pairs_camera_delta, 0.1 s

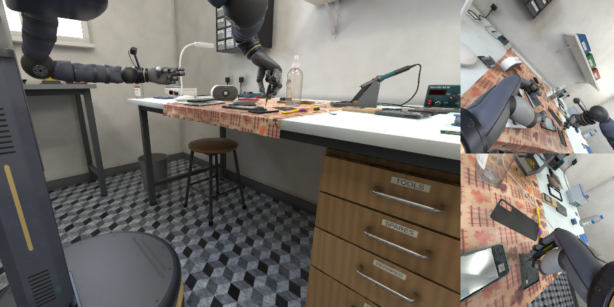R 128 -203 802, -8 99 9, 100 9 -5, 4, tips 15 36 124, 24 55 126, 6 55 126, -10 42 58, -22 41 52. L -228 -356 1013, 85 15 -50, -53 25 -81, 35, tips 15 -22 124, 24 -72 125, 6 -72 125, -10 -40 66, -22 -39 59. Base. Camera 856, 0 -96 -29

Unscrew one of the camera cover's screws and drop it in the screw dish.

R: position x=-2 y=-5 z=-4 rotation rx=+2.3 ry=+0.8 rz=-2.6 grip=-4 thumb thumb_x=+0 thumb_y=+4 thumb_z=-1 index index_x=-1 index_y=-4 index_z=-1 middle middle_x=+0 middle_y=-3 middle_z=-1 ring ring_x=+0 ring_y=+1 ring_z=+1 little little_x=+0 little_y=+0 little_z=+1 | L: position x=+0 y=+0 z=+0 grip=-1 thumb thumb_x=+0 thumb_y=+0 thumb_z=+0 index index_x=+0 index_y=+0 index_z=+0 middle middle_x=+0 middle_y=+0 middle_z=+0 ring ring_x=+0 ring_y=+0 ring_z=+0 little little_x=+0 little_y=+0 little_z=-1 | base forward=+0 left=+0 turn_left=+0.0
